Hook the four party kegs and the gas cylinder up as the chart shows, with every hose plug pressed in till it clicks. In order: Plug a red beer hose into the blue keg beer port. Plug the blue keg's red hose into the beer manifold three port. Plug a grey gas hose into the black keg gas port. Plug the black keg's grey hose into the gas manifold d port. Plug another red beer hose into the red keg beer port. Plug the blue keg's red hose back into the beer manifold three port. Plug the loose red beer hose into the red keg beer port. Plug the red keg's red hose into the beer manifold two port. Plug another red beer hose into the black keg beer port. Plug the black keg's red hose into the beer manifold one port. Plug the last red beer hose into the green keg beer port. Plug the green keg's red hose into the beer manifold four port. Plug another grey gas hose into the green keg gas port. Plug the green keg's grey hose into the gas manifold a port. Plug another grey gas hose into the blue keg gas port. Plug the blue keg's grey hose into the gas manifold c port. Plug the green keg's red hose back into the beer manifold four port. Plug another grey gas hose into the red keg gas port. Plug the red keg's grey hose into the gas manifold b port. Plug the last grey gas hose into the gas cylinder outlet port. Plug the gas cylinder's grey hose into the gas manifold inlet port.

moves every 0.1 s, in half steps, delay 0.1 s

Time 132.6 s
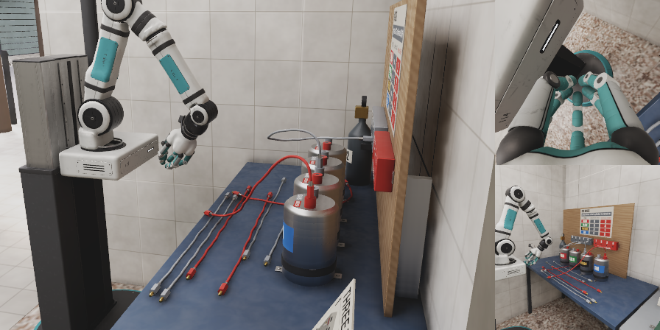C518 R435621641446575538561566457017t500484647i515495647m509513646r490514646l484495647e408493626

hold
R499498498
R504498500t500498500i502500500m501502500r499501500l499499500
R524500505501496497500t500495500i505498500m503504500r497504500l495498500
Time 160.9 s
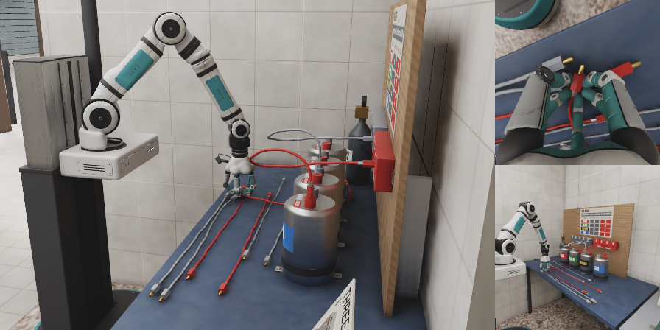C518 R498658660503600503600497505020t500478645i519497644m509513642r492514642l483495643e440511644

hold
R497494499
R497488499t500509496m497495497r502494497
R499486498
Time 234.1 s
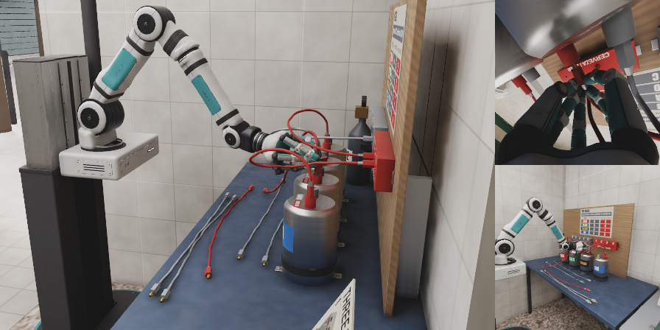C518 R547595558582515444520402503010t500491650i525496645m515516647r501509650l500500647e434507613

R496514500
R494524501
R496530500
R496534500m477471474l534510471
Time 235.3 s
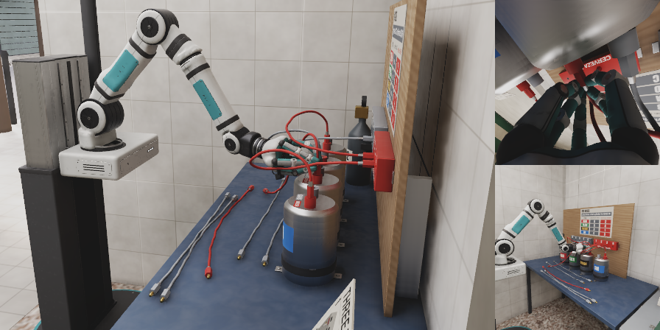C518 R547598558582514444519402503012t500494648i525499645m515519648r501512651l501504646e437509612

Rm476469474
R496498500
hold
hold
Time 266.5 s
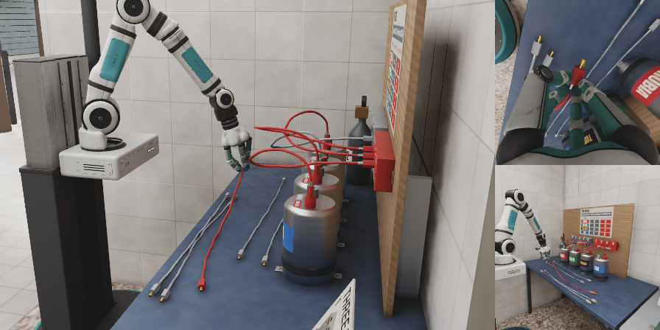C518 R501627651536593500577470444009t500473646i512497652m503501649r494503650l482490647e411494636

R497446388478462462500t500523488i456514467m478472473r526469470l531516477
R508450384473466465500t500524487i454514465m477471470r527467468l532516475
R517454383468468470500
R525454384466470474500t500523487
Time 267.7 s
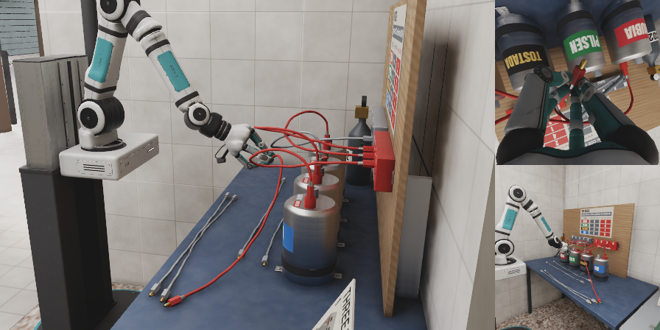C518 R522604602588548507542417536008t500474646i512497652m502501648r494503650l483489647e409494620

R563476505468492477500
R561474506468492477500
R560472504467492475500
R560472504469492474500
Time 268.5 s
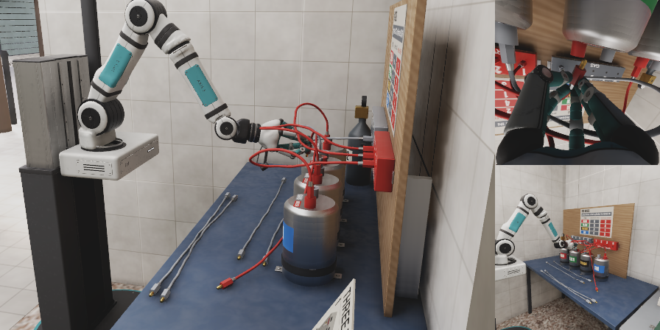C518 R551593604599515504506436576008t500474646i511497652m502501648r494503650l483489646e429503618

R533488501483496487500
R516494500491496493500
hold
hold
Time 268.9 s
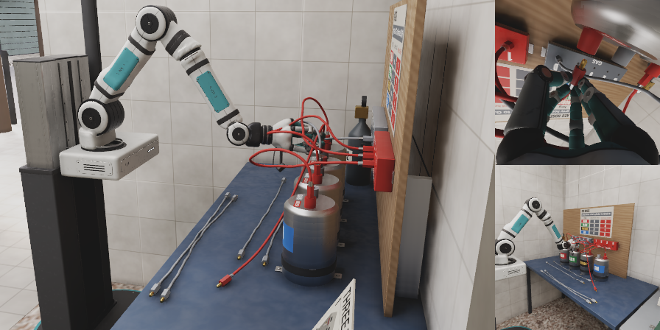C518 R559591605600505506497446584008t500474646i512497652m502501648r494503650l483489646e435507616

hold
hold
R501504497495500496500
R501508497490500494500
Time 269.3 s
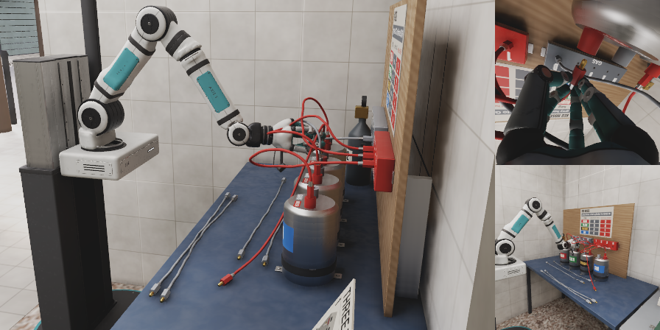C518 R559591605600505507497446584008t500474646i512497652m502501648r494503650l483489646e435507616

R501510497
R499510498
R499510498
R499510498
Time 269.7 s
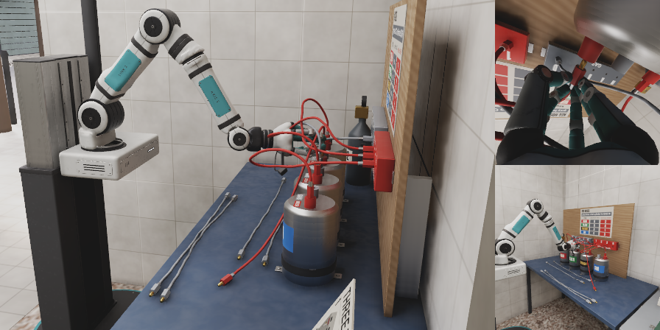C518 R559593605600503506496450587008t500474646i512497652m502501648r494503650l483489646e438509616

R499508498
R497508499
hold
hold
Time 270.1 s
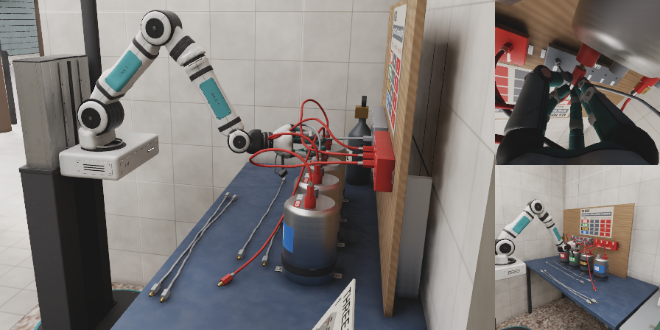C518 R559594605600502506496450587007t500474645i511498652m502501648r494503650l483489646e439510615

hold
hold
hold
R497514499
R496524498
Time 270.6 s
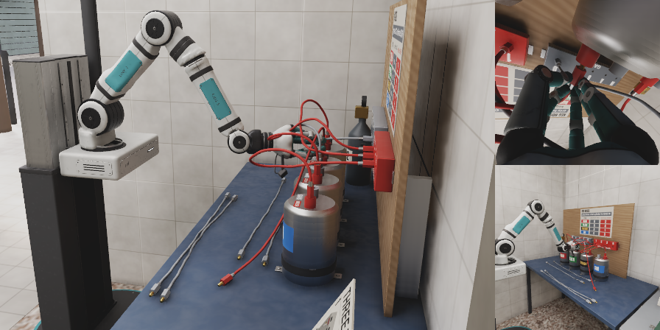C518 R559595605600502506496451587007t500474645i511498652m502501648r494503650l483489646e439510615

R496528498
R496536500
R497540499
R497536499
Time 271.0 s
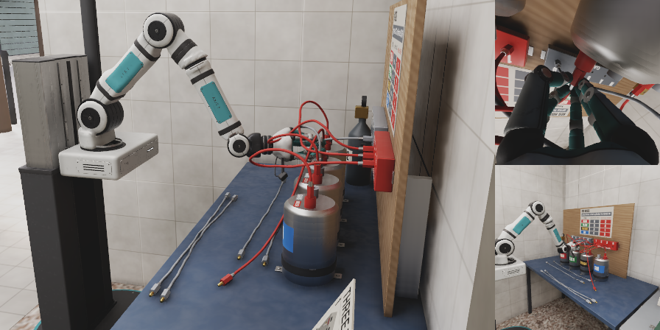C518 R559597605600501506495451587007t500475645i511498652m501501648r493503650l483490647e442513615

hold
R497532499
R497522499
R497510499
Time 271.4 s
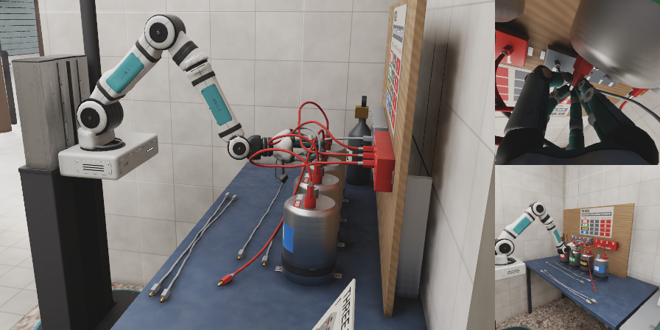C518 R559597605600499506494452587007t500475645i511499652m501502648r493504650l482490647e443513614

R497504499
R497500499
R495500499
hold
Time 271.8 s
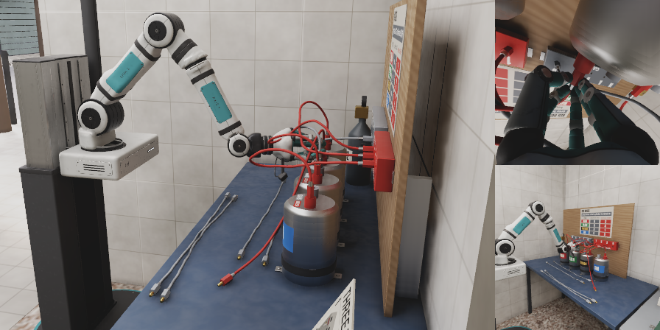C518 R559597605600502506496451587007t500475645i511498652m502501648r493504650l483490646e441512615

hold
Rt500519490i460511470m481475475r525471472l528514479
Rt500510495i481504486m493492490r513488487l514509490
Rt500499500i507496495m510515499r496511496l495502498
Rt500495502i513493494m516523499r489520497l488500501
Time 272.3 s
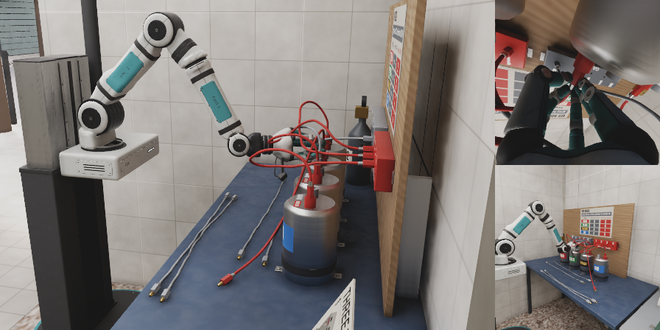C518 R559597605600502506496451587008t500475645i512499652m502502648r493505651l483490646e441512615

R497500499t500494502i516491496m515521500r485525497l487500501
Rt500494501i514492498r487521496l487500501
Rt500498500i513492500r491514496l491500501
Ri512493501l497500501
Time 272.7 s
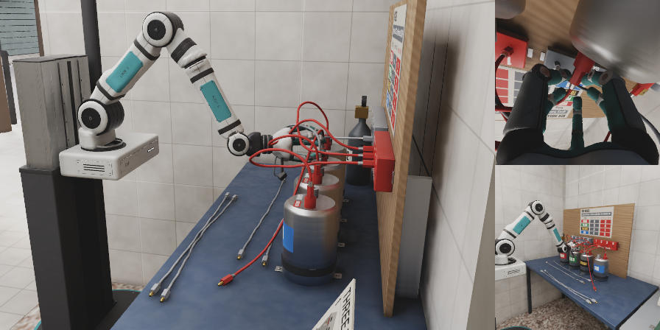C518 R559597605600503506496450587044t500469647i522495645m516522647r481526646l471491646e440511615

Rt500501500i512493502l502500501
Ri512493502r500501500l504500500
Ri513492502r501498501
Ri513492503r503496502
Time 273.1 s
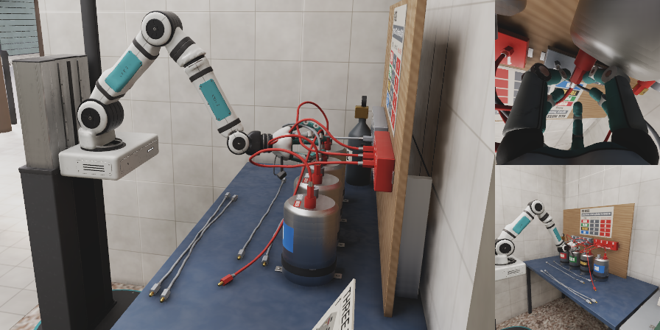C518 R559596604600504506496450587051t500469647i525493644m517524647r477533643l469490647e440511615

R488508500i513492503r503495502
R471506498i513492503r503495502
R454502497i512493503r503495502
R440498496i510495502r503495501
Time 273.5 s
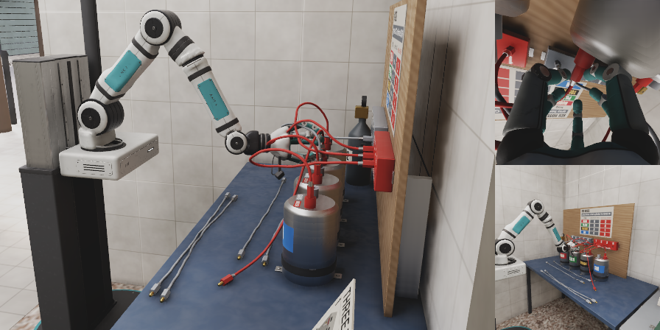C518 R556596604600504506496450587048t500469647i530489646m518524647r480528646l471490647e438510615

R427496494498500501500i506498502
R417494493500500507500i496503500
R410494493498500517500i491506499
R404494494498500529500
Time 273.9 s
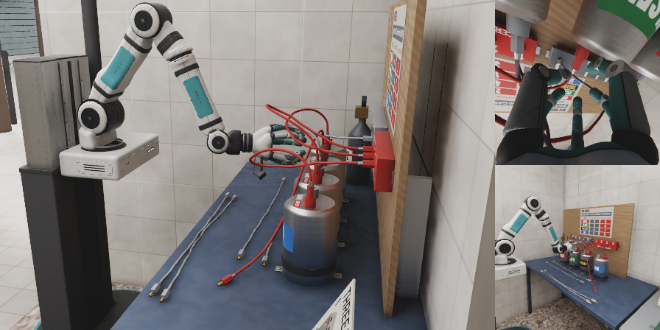C518 R541596603600507506498450587044t500469647i539485648m518525647r483524647l471490647e430504615

R401494493498500536500i494503499r499501500
R401494493497498539500
R411504475498504536500
R429522446499512531500
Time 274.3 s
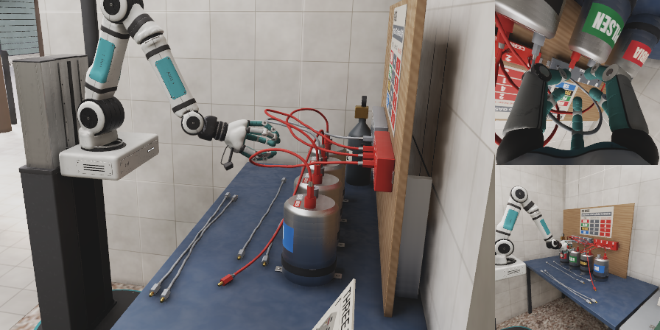C518 R520596602595531506509453588045t500469647i530490647m518524647r482524647l471490647e407493620

R443534427499520531500
R449536421497528539500
R454534425494534545500
R459530429492534546500
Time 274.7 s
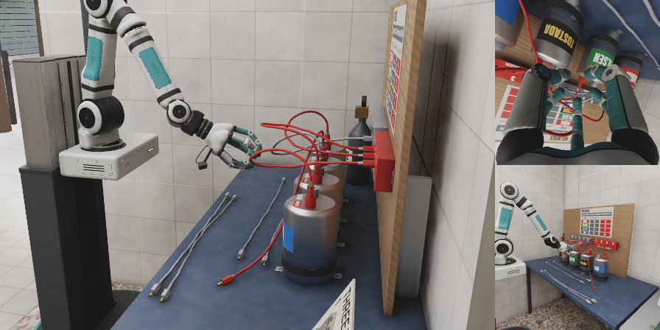C518 R506603588584554493533459585045t500469647i530490647m518524647r482525647l471490647e396491623

R465530432491534547500
R467530431487536549500
R467532431486538552500
R468530430484538551500
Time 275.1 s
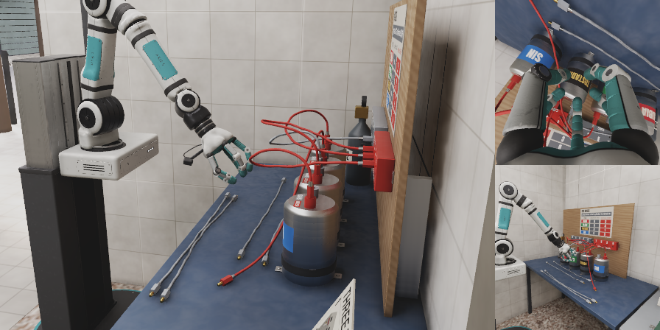C518 R496611573556578471564482575045t500469647i529490647m518524647r482525647l471490647e397491623

R472532433481538551500
R473534435478540550500
R479540440481538546500
R488544447481530539500
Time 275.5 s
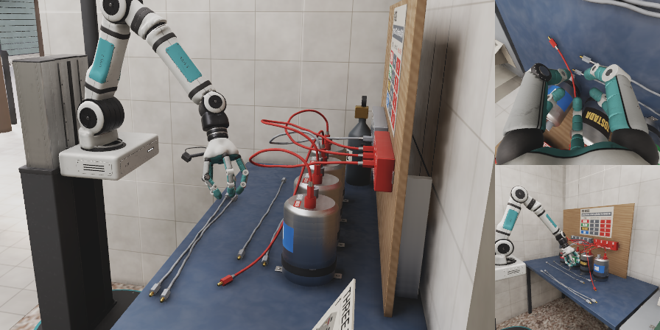C518 R489619557513585450583519553045t500469647i529490647m518525647r482525647l471490647e413495617

R496542461487520529500
R501530478493512516500
R501516490
R501506497
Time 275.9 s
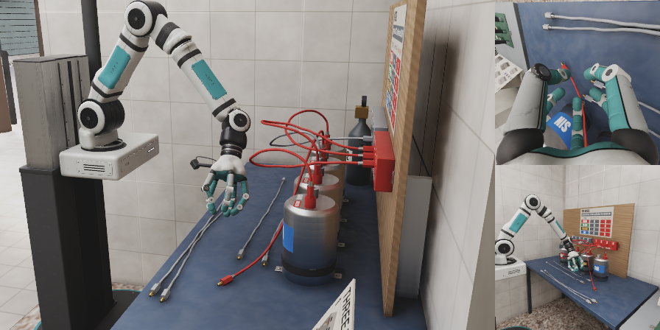C518 R486628548485580442583542536045t500469647i529490647m518525647r482525647l471490647e429504611

hold
hold
hold
hold
R477500481501506502500
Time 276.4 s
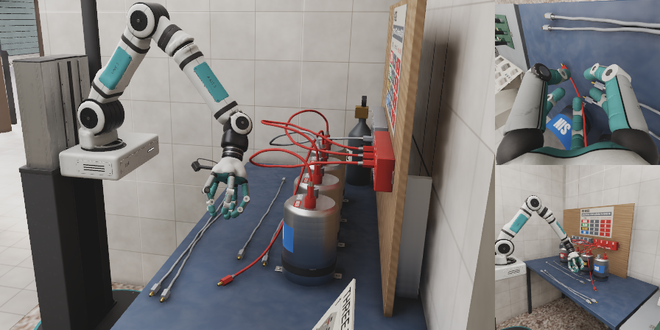C518 R487628548485580442583542536045t500469647i529490647m518525647r482525647l471490647e430505611

R459502457500512500500
R467514436502510492500
R493526425507502484500
R538534438508490479500
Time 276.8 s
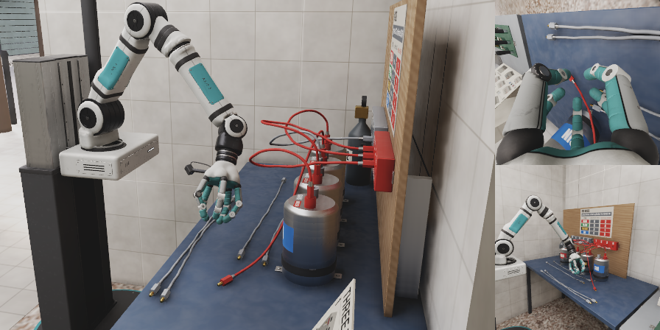C518 R481630540483581443586540531045t500469647i529490647m518525647r482525647l471490647e429505607

R574536461506480475500
R579532477504480479500
R565524485503486485500
R542512492
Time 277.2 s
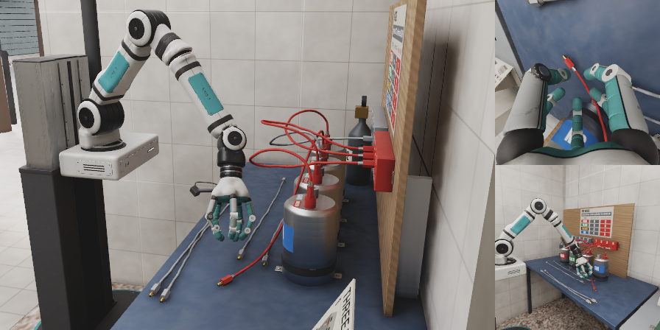C518 R494638529501585447587525542045t500469647i529490647m518525647r482525647l471490647e433511599

R520504498500496496500
R507500500
hold
hold
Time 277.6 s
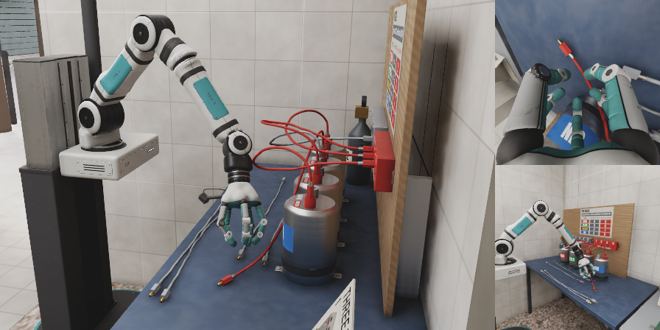C518 R500640528507585448587521545045t500469647i529490647m518525647r482525647l471490647e436514598

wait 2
R500498500
hold
R498498501
hold
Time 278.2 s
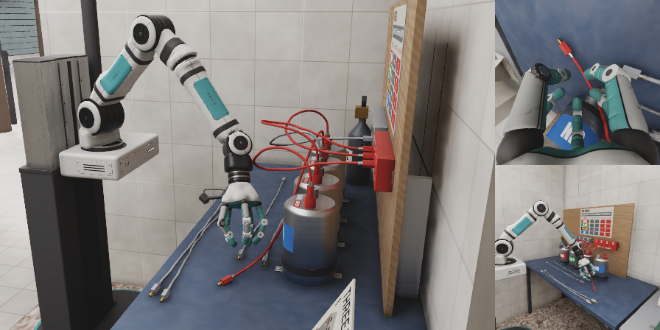C518 R501640528507585448587521545045t500469647i529490647m518525647r482525647l471490647e436514598

hold
R497500495503496501500t500499500i501500500m501501500r499501500l499500500
R496502489506492503500t500496500i503499500m503504500r498503500l496499500
R492502482510490506500
R490502476515486505500
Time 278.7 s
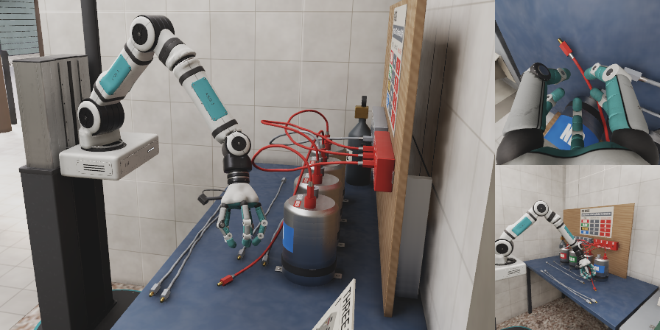C518 R500641527507587451584521550049t500467647i531490647m519526647r481526647l469490647e435514597

R488504472516482504500
R488506472516482507500
R490506471517482509500
R489506469518480508500
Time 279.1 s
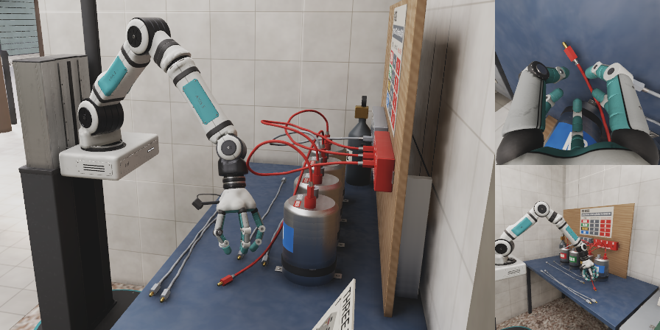C518 R498642521508592463576518562053t500465647i532489647m520528647r480527647l467489647e434515592

R488510468520478507500
R488514468521476508500
R490526471524472509500
R492534479527472510500
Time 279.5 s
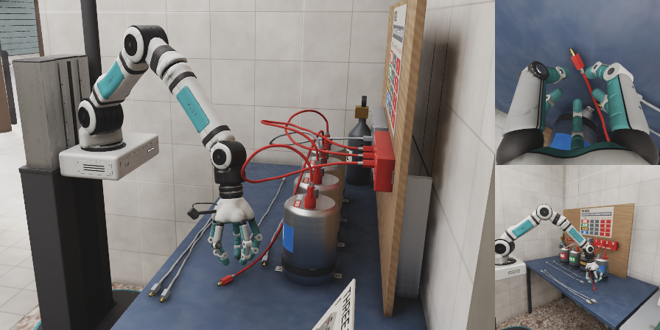C518 R496646515507598479563512577053t500465647i532489647m521528647r480527647l467489647e433520584

R495534487523476507500
R497532495517480506500
R498530501509488504500
R498528501t500502500i497501500m498497500r501498500l503501500
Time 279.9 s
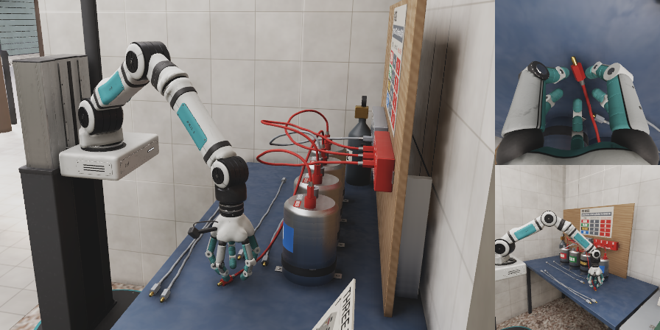C518 R495654512503600496549502587053t500465647i532489647m521528647r480527647l467489647e436531575

R498520501t500505500i494502500m496495500r503496500l506502500
R498514501t500505500
Rt500505500i494502500m496495500r503496500l506502500
Rt500505500i494502500m497495500r503496500l506502500
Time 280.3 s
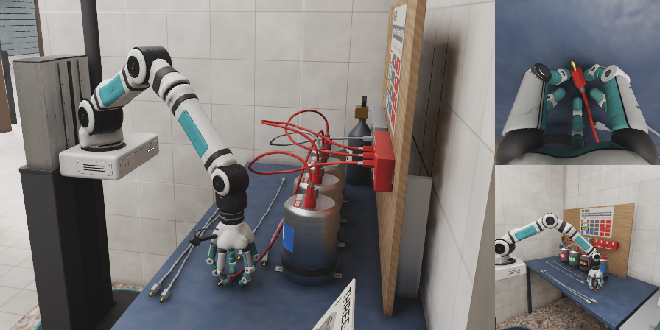C518 R495657512503600496548502587044t500469647i528491647m517524647r482524647l472491647e437534574

Rt500506500i500500499m497495500r503496500l506502500
Rt500506500m497495500r503496500l506502500
Rt500507500i501499500m497495500r503496500l506502500
Rt500507499m497496500r503496500l506502499
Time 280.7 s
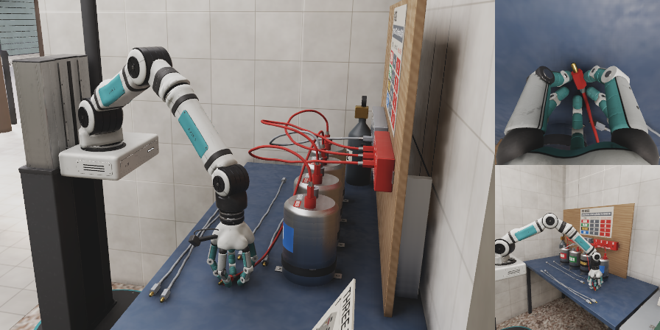C518 R495658512503600496548502587033t500474648i527492646m514518646r485520647l478493647e437534574

R498504501t500507499i500499500m497496500r503496500l506502499
Rt500507499m499500500r504495500l506502499
Rt500507499m500501500r504495499l505502500
Rt500508499r504495499l505501500
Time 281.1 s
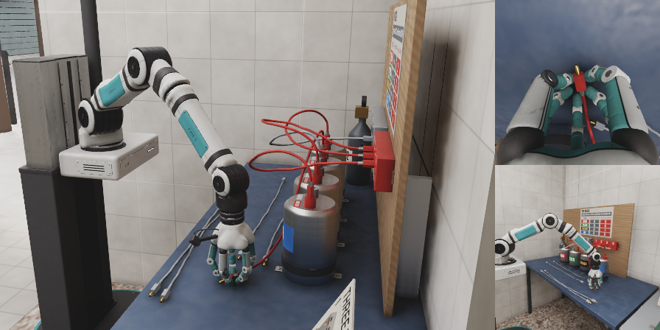C518 R495658512503600496548502587024t500480648i528492646m513516647r488516647l485495647e437534574

Rt500508499r504495499l505501500
Rt500508499r501499500l505502500
Rt500508499l505502500
Rt500508498i499498500l506502501
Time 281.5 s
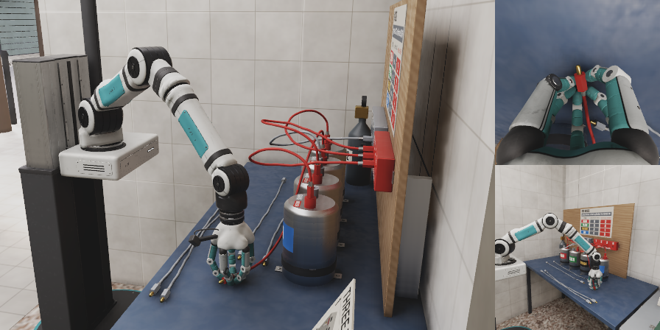C518 R495658512503600496548502587019t500485648i529493646m513518647r491512647l490497647e437534574

Rt500509498i499498500l507502501
Rt500509498
Rt500509495i492500497m494493496r506493495l509503493
R497506506t500514490i483503493m489486491r510486490l516505486
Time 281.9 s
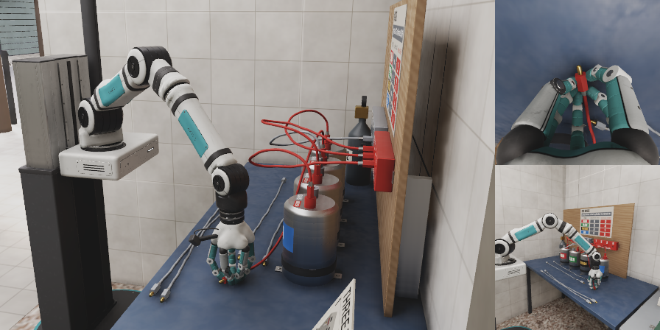C518 R495657512503600496548502587018t500488650i530493647m514519648r491513647l494499650e437534574

R496496505t500518487i477505489m485480486r513481486l522506481
R490484503t500519489m485480487r513482487l525507486
R476482502500496500500i478504490l524507487
R458490504500490500500
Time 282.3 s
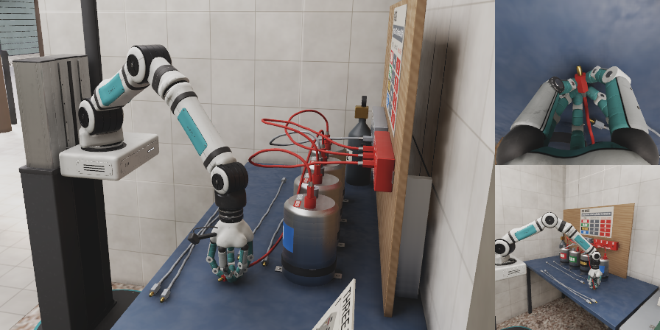C518 R494656512503600496548502588013t500489648i527494646m513517646r494510645l496499648e436533574

R450494502500490500500
R452498501500490500500l524507484
R462504502500492500500
R476510502500494500500t500518488i479504490m485482487r511484487
